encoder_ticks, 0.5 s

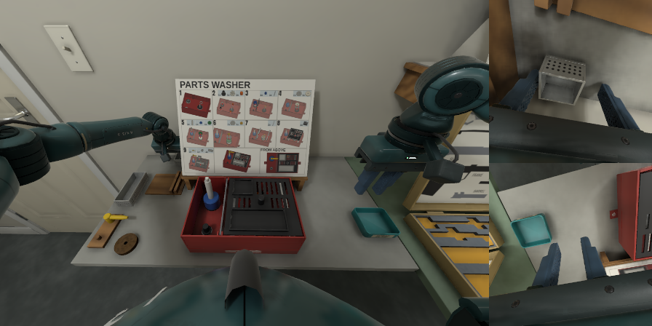R joints 116 69 -100 128 106 -96 59, 340 -270 201, 1 -1 -100, 1 100 -1, 29. L joints 89 34 -109 61 -89 56 -150, 651 282 23, 32 -1 -95, -1 100 -1, 81. Torso joints 364. Base. Head 0 42. Camera 113 0 479, 74 0 -67, 0 -100 0
3370,2837,910,3500,3249,955,2720,29,3062,2437,802,2738,1032,2680,339,81,364,0,0,2048,2048,2527

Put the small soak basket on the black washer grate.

3370,2837,910,3500,3249,955,2720,29,3063,2437,802,2740,1031,2679,340,59,364,0,0,2048,2048,2527
